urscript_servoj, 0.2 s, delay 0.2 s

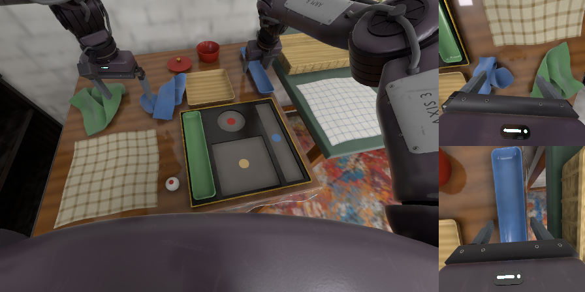R joints 102 7 -127 40 -57 26 -59, 738 -145 724, 30 6 -95, 20 -98 0, 80. L joints 133 42 -131 97 -77 29 138, 506 266 802, 0 0 -100, 0 100 0, 110. Torso joints 475. Base. Head 0 60. Camera 123 1 1168, 50 0 -87, 0 -100 0
servoj([1.7879, 0.1155, -2.2118, 0.6918, -0.9984, 0.4611, -1.0230]) # right
rq_move(69) # right
servoj([2.3240, 0.7244, -2.2874, 1.6957, -1.3363, 0.5115, 2.4034]) # left
rq_move(0) # left
set_torso([0.475])
set_base([0.000, 0.000, 0.0000])
set_head([-0.0003, 1.0458])

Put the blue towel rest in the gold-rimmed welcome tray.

servoj([1.7887, 0.1149, -2.2129, 0.6906, -0.9999, 0.4630, -1.0237]) # right
rq_move(83) # right
